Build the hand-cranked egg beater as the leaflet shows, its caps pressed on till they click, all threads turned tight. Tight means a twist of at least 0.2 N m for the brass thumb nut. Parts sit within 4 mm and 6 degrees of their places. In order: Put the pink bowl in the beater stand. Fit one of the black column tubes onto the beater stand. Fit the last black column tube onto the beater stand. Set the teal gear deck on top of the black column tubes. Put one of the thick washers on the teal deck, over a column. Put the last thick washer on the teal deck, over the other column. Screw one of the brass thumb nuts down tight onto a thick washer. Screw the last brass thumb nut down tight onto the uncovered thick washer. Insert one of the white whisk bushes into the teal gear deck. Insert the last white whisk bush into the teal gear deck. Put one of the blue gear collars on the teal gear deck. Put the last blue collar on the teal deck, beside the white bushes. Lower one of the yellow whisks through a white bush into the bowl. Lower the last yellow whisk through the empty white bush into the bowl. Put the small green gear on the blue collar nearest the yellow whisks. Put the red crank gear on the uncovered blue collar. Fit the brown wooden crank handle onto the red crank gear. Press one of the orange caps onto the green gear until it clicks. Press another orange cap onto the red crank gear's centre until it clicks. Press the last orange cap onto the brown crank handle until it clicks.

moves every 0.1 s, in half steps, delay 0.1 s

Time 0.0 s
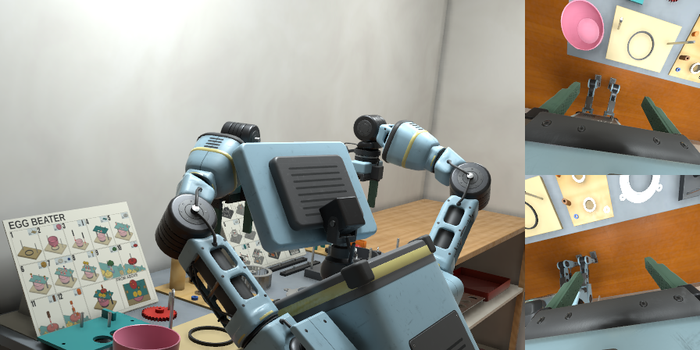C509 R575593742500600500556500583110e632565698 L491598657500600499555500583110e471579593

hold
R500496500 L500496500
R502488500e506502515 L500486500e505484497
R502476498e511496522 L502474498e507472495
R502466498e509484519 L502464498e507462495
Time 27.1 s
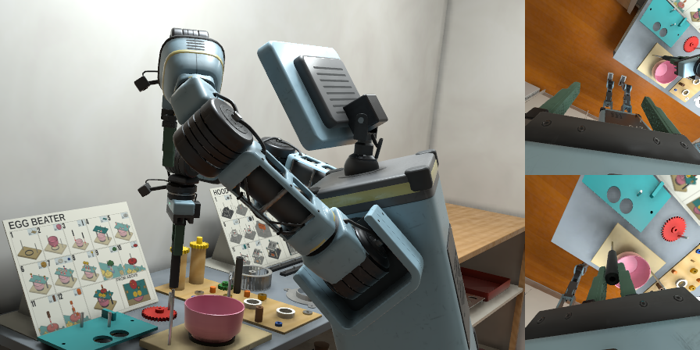C509 R461616677500600500475500597020e513563733 L464552609500600500526500597110e483531543

R500510500
R500508500
R500508500
R500508500
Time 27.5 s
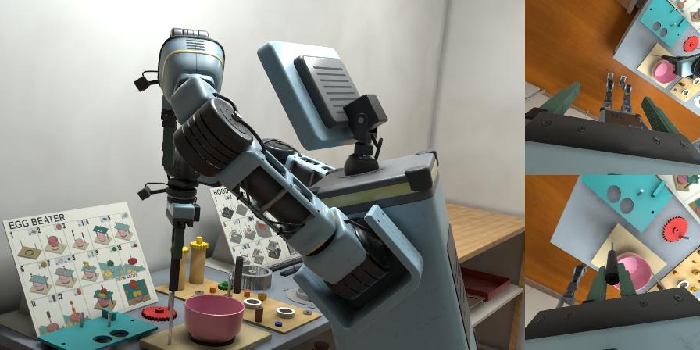C509 R460618677500600500475500597020e513564733 L464552609500600500526500597110e483531543

hold
hold
hold
R500524500
R500552500
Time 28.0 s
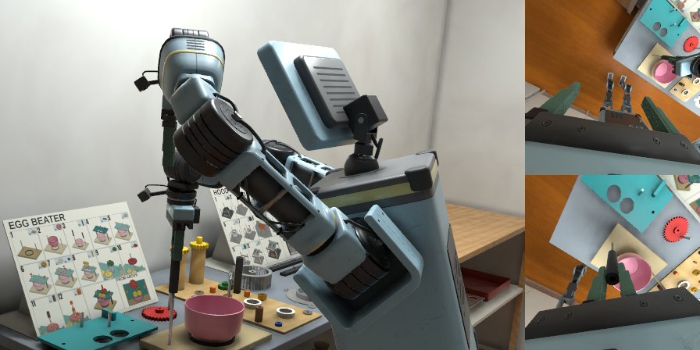C509 R460621677500600500475500597020e513566733 L464552609500600500526500597110e483531543

R500576500
R500588500e494536501
R500594500
R500590500
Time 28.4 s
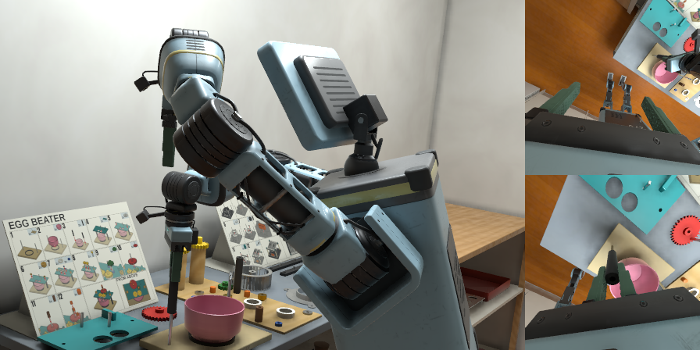C509 R460640677500600500475500597020e511575733 L464552609500600500526500597110e483531543

R500570500
R500548500
R500526500
R502514500
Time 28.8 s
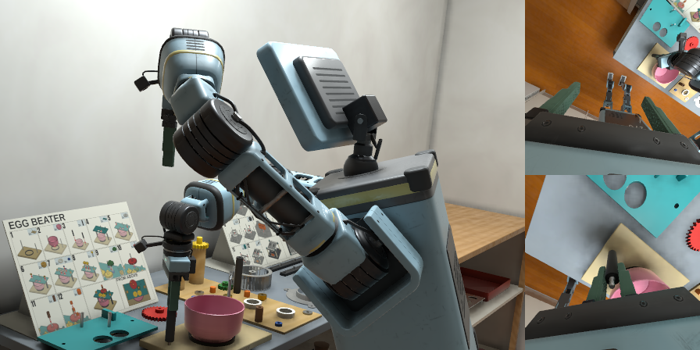C509 R460651677500600500475500597020e511581733 L464552609500600500526500597110e483531543

R500504500
hold
hold
R500500500500500500510
R500500500500500500509
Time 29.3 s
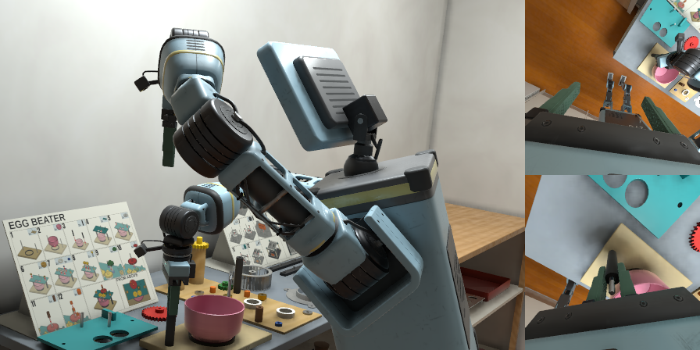C509 R460652677500600500475500597021e511581733 L464552609500600500526500597110e483531543

hold
hold
R500486500
R500462500
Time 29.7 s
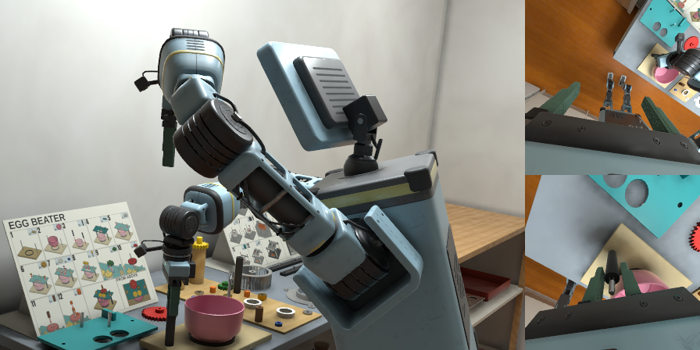C509 R460652677500600500475500597029e511581733 L464552609500600500526500597110e483531543

R502438502e504462503
R503422506e507452505
R507418525500508500505
R515430555500520498500
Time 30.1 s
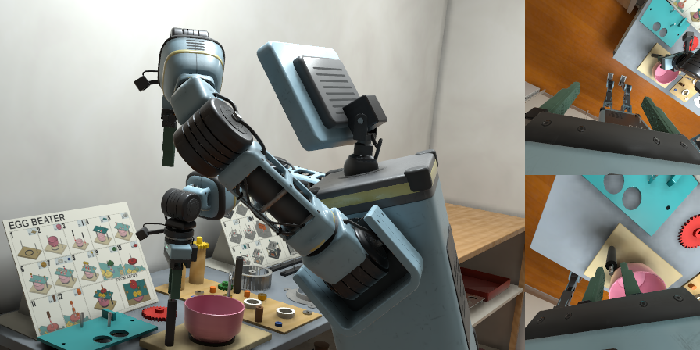C509 R461635680500600500477500597029e513572735 L464552609500600500526500597110e483531543

R523448580500526498500
R528466591500530500500
R529478597500532500500e561488557
R529486599500534500500e567490556
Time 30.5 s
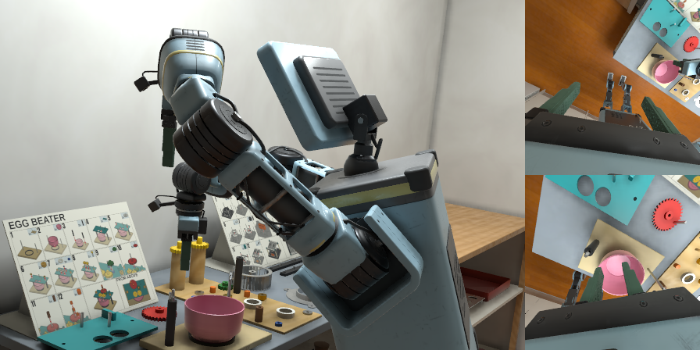C509 R467627696500600500496500600034e526568748 L464552609500600500526500597110e483531543

R531494597500534500500
R531500597500534498500
R531502599500534498500
R528504601500534500500
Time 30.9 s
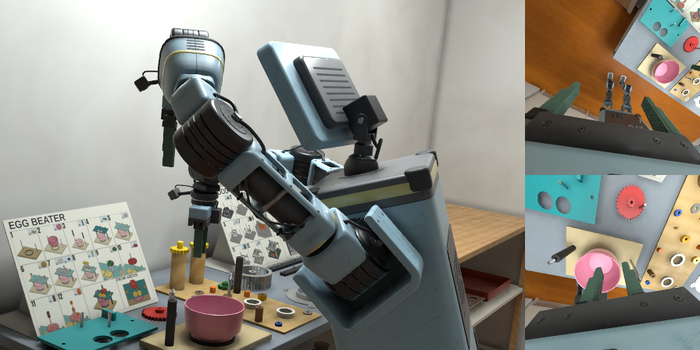C509 R474626717500600500522500597034e541570758 L464552609500600500526500597110e483531543

R529506599500534500500e562508531
R529508597502532498500e557502524
R529510597502532500500
R529512599500534500500
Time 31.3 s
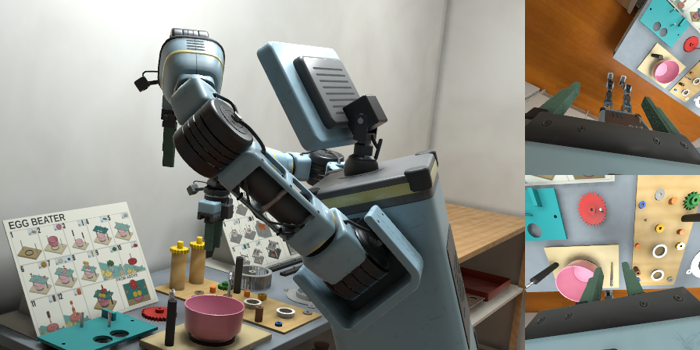C509 R481627739500600500546500589034e555572764 L464552609500600500526500597110e483531543

R531514599500534500500
R529514597500534500500
R529518597500532500500
R529518597502532500500
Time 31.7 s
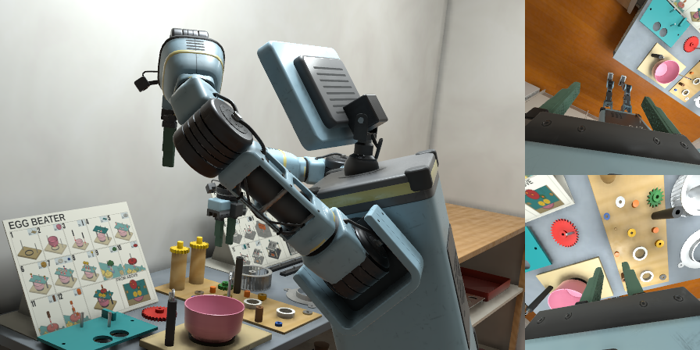C509 R488631763500600499570501571034e565576767 L464552609500600500526500597110e483531543

R529520597502532498500e523506505
R529522597500532498500e520502503
R527524593500532500500
R525526584502530500500
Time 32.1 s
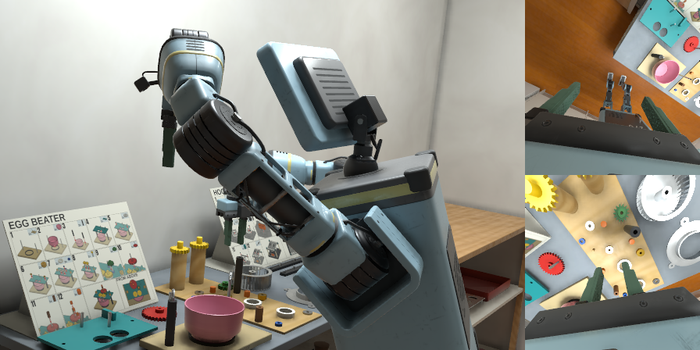C509 R494635782501600499584500554034e569577768 L464552609500600500526500597110e483531543

R519530563502522500500
R511526538500512500500
R506522517500506500500
R499514506
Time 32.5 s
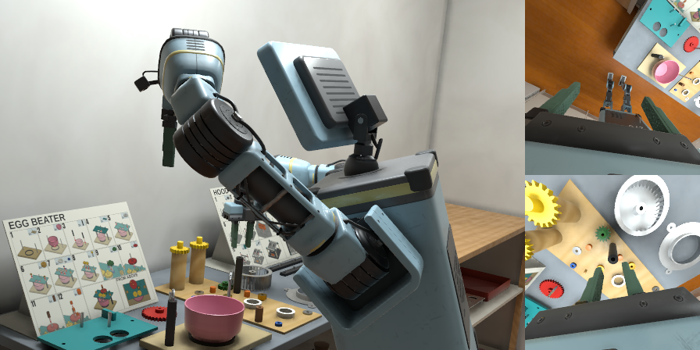C509 R498641794501600499591500542034e569579768 L464552609500600500526500597110e483531543

hold
hold
hold
R500516500
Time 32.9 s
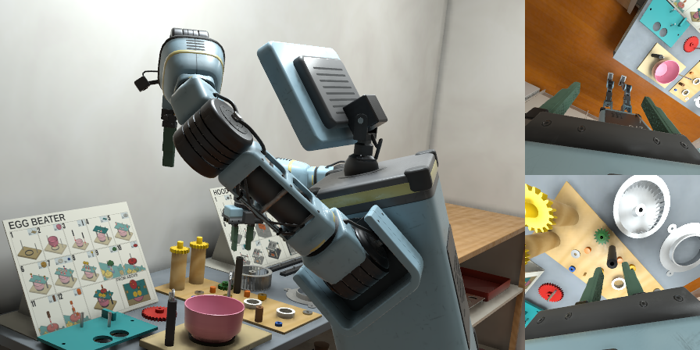C509 R498642794500600499591500542034e569579768 L464552609500600500526500597110e483531543

R500536502
R498554502
R498560500
R500542498
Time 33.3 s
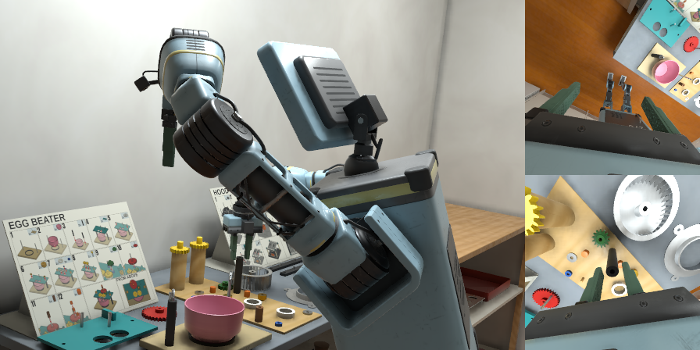C509 R498654794501600499591500542034e568582768 L464552609500600500526500597110e483531543

R500518500
hold
hold
R500500498502500500466
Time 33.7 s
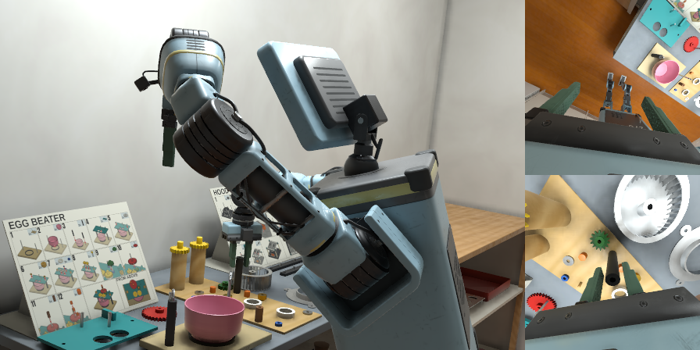C509 R498655794500600499591500542034e567583768 L464552609500600500526500597110e483531543

hold
hold
hold
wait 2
R500474502
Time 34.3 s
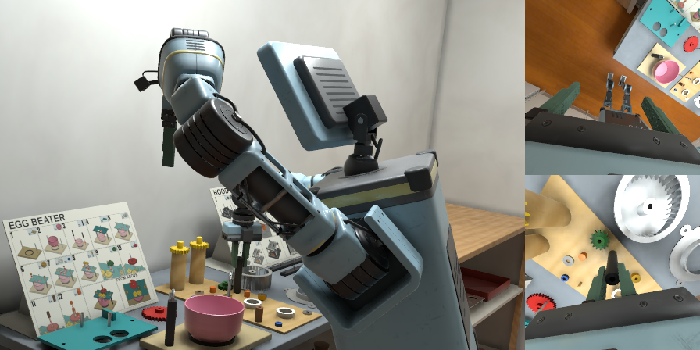C509 R498655794500600500591500542020e568583768 L464552609500600500526500597110e483531543

R501446496500498500500e510480501
R500436472500490500500e516476502
R498438445500480500500
R496440425500474500500
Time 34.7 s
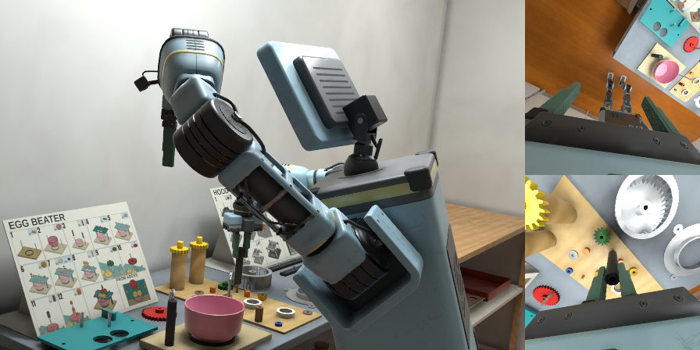C509 R498644790500600500589500547020e571579768 L464552609500600500526500597110e483531543

R494444410498470500500
R495448406498468498500
R495450406500468500500
R495452404500466500500
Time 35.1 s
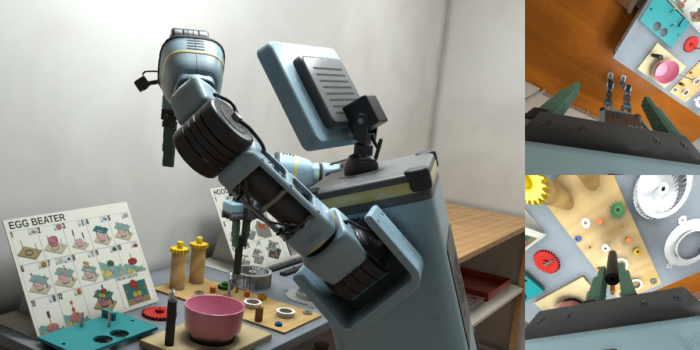C509 R496632771500600500575500566020e573577768 L464552609500600500526500597110e483531543

R496454402498466500500e484482498
R494456402498466498500e475474494
R494456402498466500500
R494456400498466500500
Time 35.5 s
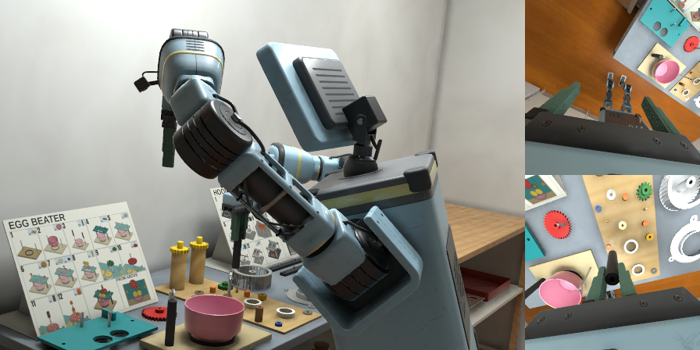C509 R495621750500600500556500583020e568572767 L464552609500600500526500597110e483530543

R496466400500466498500
R495468408500468500500
R495476419498472500500e460476486
R498494443498480500500
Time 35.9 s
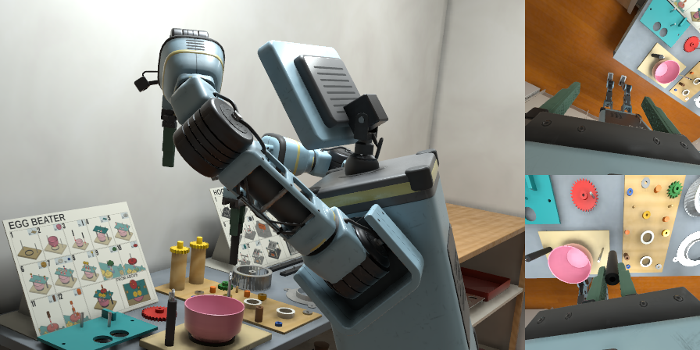C509 R493614729500600501534499594020e559568765 L464552609500600500526500597110e483531543

R499510467500488500500
R500512486
R498508498
hold
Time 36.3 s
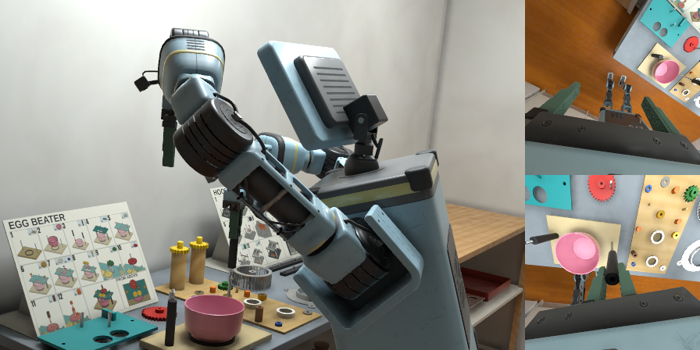C509 R493615723500600500526500596020e557568764 L464552609500600500526500597110e483531543

hold
hold
R500502500
R500504500498500502500
R500506500
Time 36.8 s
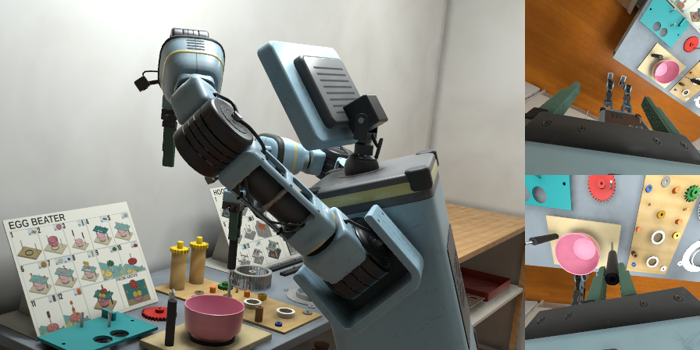C509 R493616723500600499526501596020e557568764 L464552609500600500526500597110e483531543

R500508500
R500508500
R500508500
R500508500
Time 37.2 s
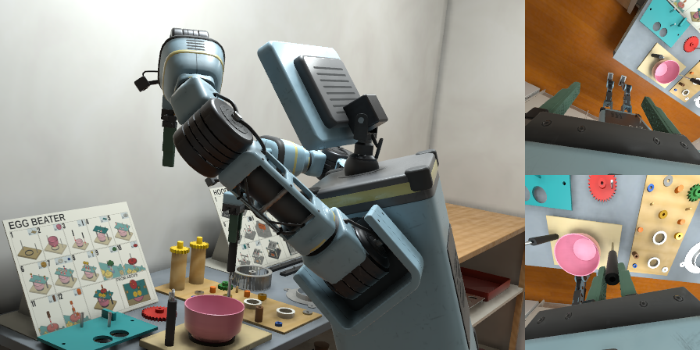C509 R493618723499600499526501596020e557569765 L464552609500600500526500597110e483531543

R500508500
R500506500
hold
hold
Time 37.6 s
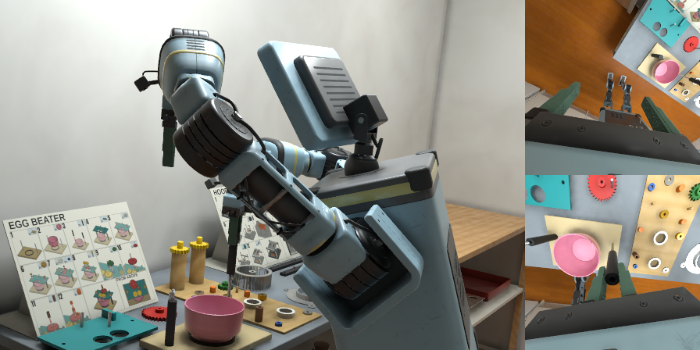C509 R493619723500600499526501596020e557569765 L464552609500600500526500597110e483531543

hold
R500524500
R500552500
R500576500
R500588500
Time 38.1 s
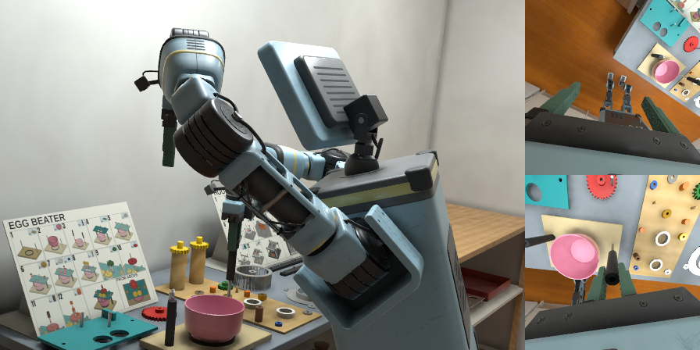C509 R493629723500600500526500596020e557573765 L464552609500600500526500597110e483531543

R500594500e496526501
R500590498e492522499
R500570498
R500548500
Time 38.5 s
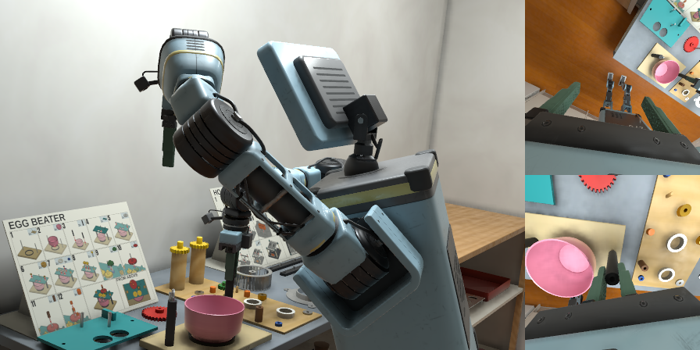C509 R493648722500600500526500596020e555579765 L464552609500600500526500597110e483531543

R500526500
R500512500
R500504500
hold
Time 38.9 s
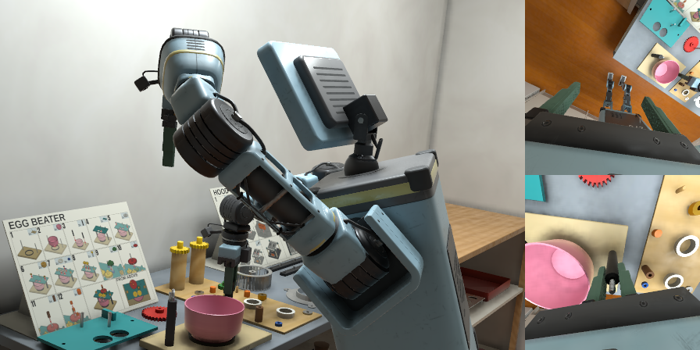C509 R493652723499600500527501596020e555580765 L464552609500600500526500597110e483531543

hold
R500500500500500500510
R500500500500500500509
hold
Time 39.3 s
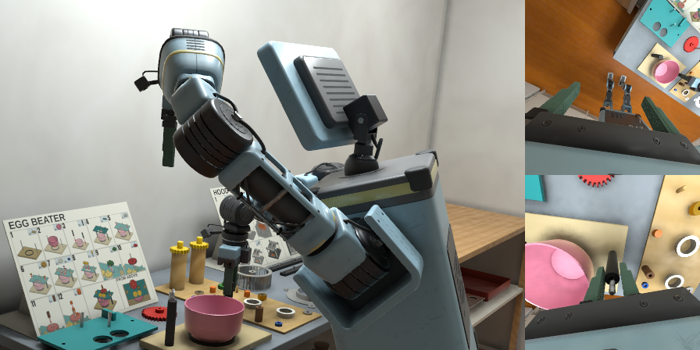C509 R493652722499600500527501596029e555580765 L464552609500600500526500597110e483531543

hold
R500486500
R500464500
R498440500
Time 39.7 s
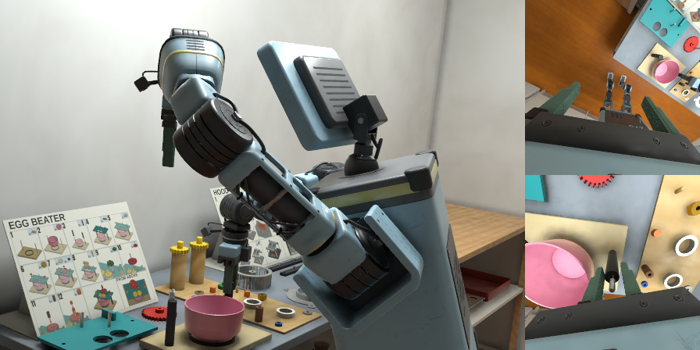C509 R493647723499600500527501596029e556579765 L464552609500600500526500597110e483531543

R494422499
R471428494501504504496
R433450489503510508500e452472481
R407478485505512511500e433478472
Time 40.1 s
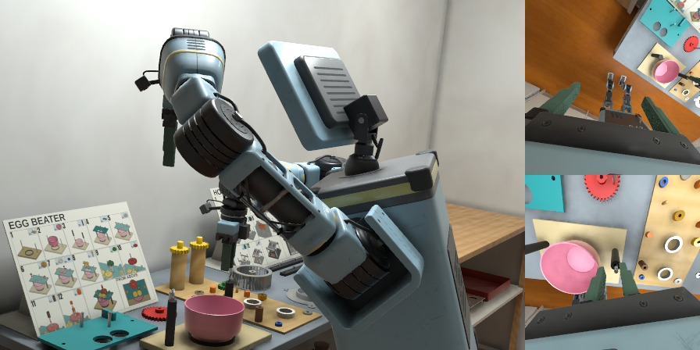C509 R485634721496600501530501595025e551574763 L464552609500600500526500597110e483531543

R400500482506512513500e430490468
R398516482506514515500
R400526482504514515500
R400530482504514515500
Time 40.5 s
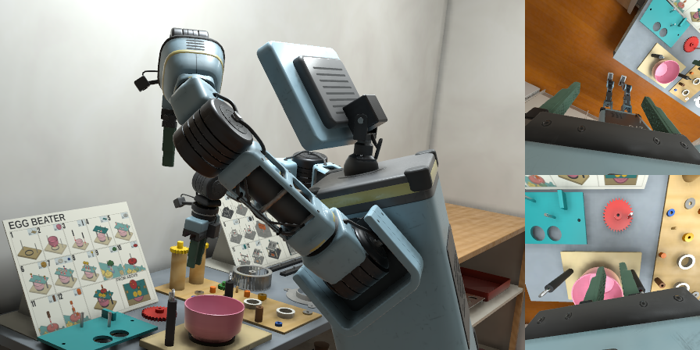C509 R463636718487599506539500592025e535574755 L464552609500600500526500597110e483531543

R401534484506512515500
R401538484508512515500e435516446
R403538484506514515500e434514440
R405540483506512513500e438524437
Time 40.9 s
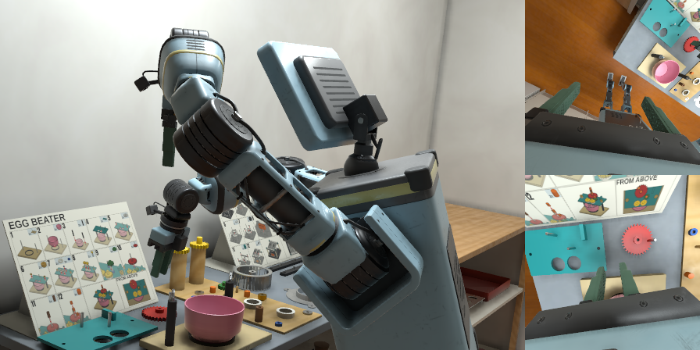C509 R441644715478597512549500587025e520577744 L464552609500600500526500597110e483531543

R407546485508512513500e441534431
R413548486508512513500
R423548487507510511500
R441544490505508509500
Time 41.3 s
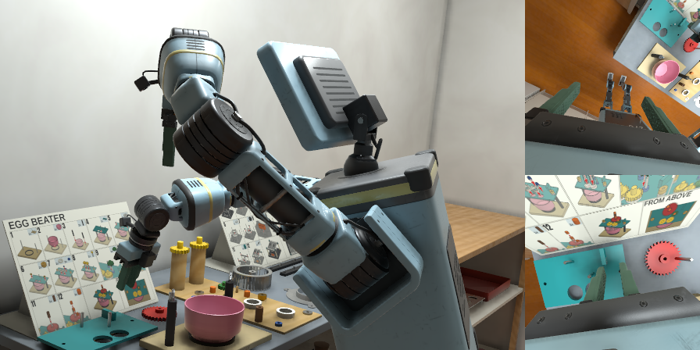C509 R421655712471594520557499582025e508585728 L464552609500600500526500597110e483531543

R464538495
R484528500
R496518501
R500506500500500502500
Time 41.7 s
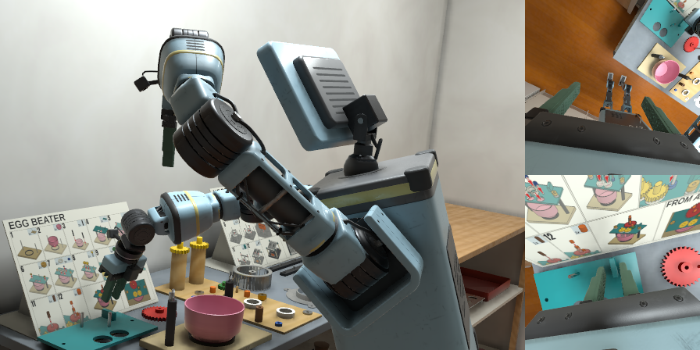C509 R417659712470593521558500582025e505590722 L464552609500600500526500597110e483531543

hold
R500502502
hold
hold
